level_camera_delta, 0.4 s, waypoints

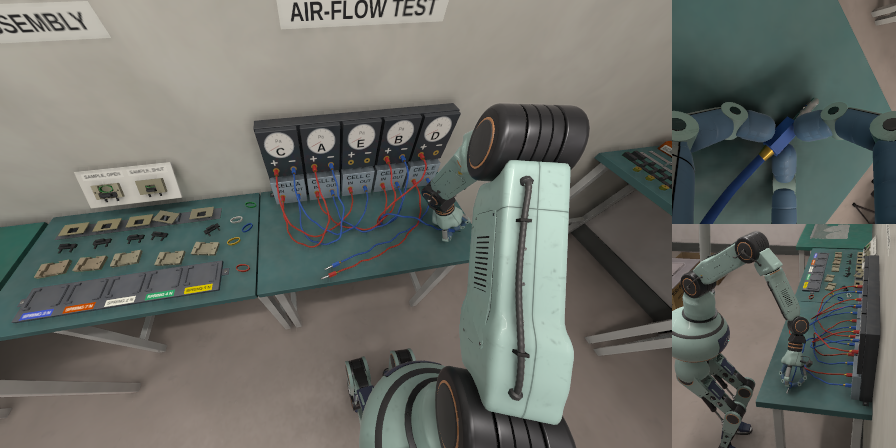R 427 686 467, 51 86 1, 46 -26 -85, 16, tips 0 -16 133, 14 8 133, -14 8 133. Base. Head -10 54. Camera 693, 0 81 59, 100 0 0

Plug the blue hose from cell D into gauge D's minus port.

R500501500500500500484t500503498i495497496m505497496 B500500500 E499499
